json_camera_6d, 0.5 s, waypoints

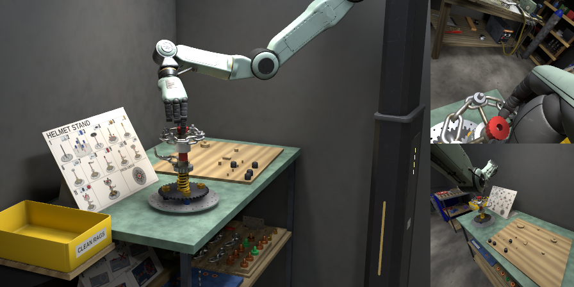R -109 -54 2032, 10 96 25, 16 24 -96, 20, tips 19 29 148, 20 83 150, 8 53 89, -13 48 79. Camera 763, 0 -96 -27
{"arm": {"position": [-0.109, -0.054, 2.032], "rotation": [0.982, -0.133, 0.133, 0.162, 0.235, -0.958], "gripper": 0.020, "thumb": [0.019, 0.029, 0.148], "index": [0.020, 0.083, 0.150], "middle": [0.008, 0.053, 0.089], "ring": [-0.013, 0.048, 0.079]}}

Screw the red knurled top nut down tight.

{"arm": {"position": [-0.108, -0.055, 2.033], "rotation": [0.910, 0.020, -0.414, -0.408, 0.219, -0.886], "gripper": 0.001, "thumb": [0.021, 0.051, 0.142], "index": [0.024, 0.060, 0.143], "middle": [0.008, 0.052, 0.085], "ring": [-0.013, 0.048, 0.075]}}
